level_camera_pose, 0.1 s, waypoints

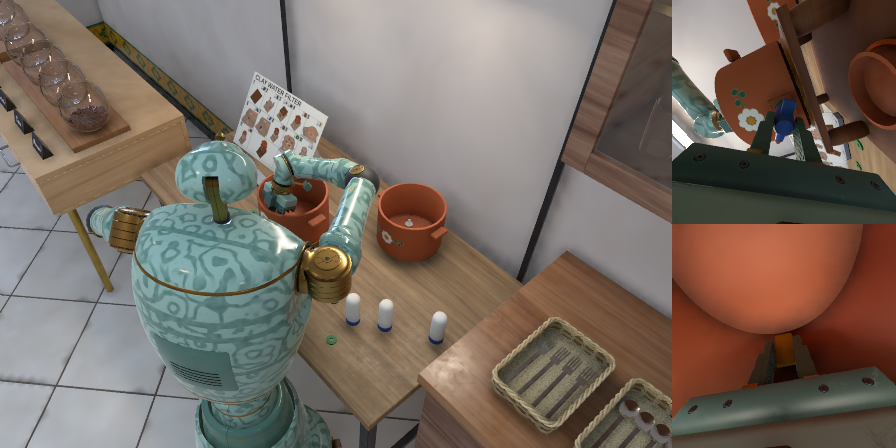R -210 1259 1227, -27 94 -22, 63 0 -78, 25. L -275 1284 1174, 77 0 64, -38 80 46, 27. Base. Camera 1429, -1 72 70, 100 1 0
R447815557473594478563500422025 L431821544577500564462580546027 B500500500

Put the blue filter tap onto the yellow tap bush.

R447815557473594478563500422036 L431821544577500563463581546078
